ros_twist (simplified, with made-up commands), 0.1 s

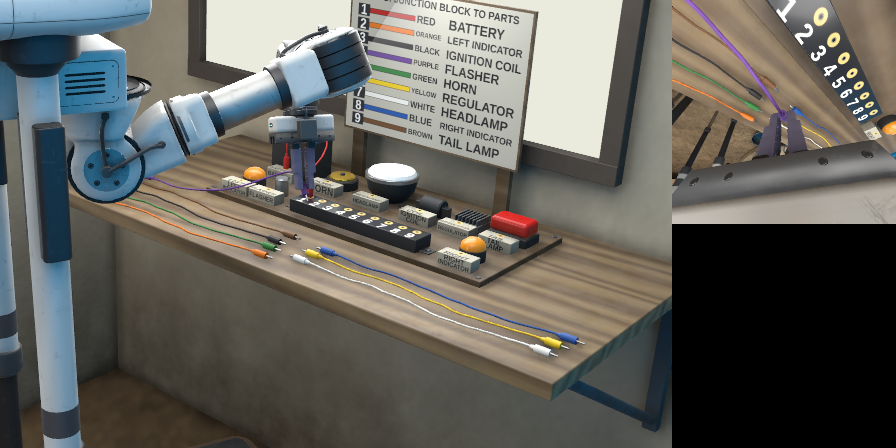R 680 204 109, -6 -30 -95, 98 -19 0, 10. Base. Camera -218 -1372 727, 49 80 -36, 86 -51 5

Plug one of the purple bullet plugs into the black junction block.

twist: {linear: {x: 0.018, y: -0.019, z: 0.033}, angular: {x: 0.49, y: -0.12, z: -0.49}}
gripper: {position: 0.000}
cmd_vel: {linear: {x: 0.000, y: 0.000}, angular: {z: 0.00}}
